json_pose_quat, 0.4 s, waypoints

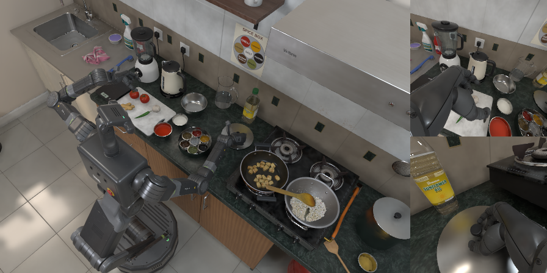R 732 -214 30, 54 45 -71, 64 -77 0, 29, tips 15 16 124, 15 77 125, 6 44 75, -10 40 66, -21 39 60. L 412 306 345, 40 -58 -71, -82 -57 0, 41, tips 15 -8 124, 15 -85 126, 6 -44 74, -10 -40 66, -22 -39 60. Base. Camera -308 -710 1499, 48 35 -80, 64 -77 5
{"right": {"position": [0.732, -0.214, 0.030], "rotation": [0.129, -0.869, -0.315, -0.359], "gripper": 0.029, "thumb": [0.015, 0.016, 0.124], "index": [0.015, 0.077, 0.125], "middle": [0.006, 0.044, 0.075], "ring": [-0.010, 0.040, 0.066], "little": [-0.021, 0.039, 0.060]}, "left": {"position": [0.412, 0.306, 0.345], "rotation": [0.180, 0.818, -0.428, 0.339], "gripper": 0.041, "thumb": [0.015, -0.008, 0.124], "index": [0.015, -0.085, 0.126], "middle": [0.006, -0.044, 0.074], "ring": [-0.010, -0.040, 0.066], "little": [-0.022, -0.039, 0.060]}, "base": [0.000, 0.000, 0.000]}

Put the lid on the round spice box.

{"right": {"gripper": 0.018, "thumb": [0.015, 0.023, 0.124], "index": [0.015, 0.068, 0.125], "middle": [0.006, 0.044, 0.074], "little": [-0.020, 0.039, 0.060]}, "left": {"index": [0.015, -0.084, 0.126], "little": [-0.021, -0.039, 0.060]}}
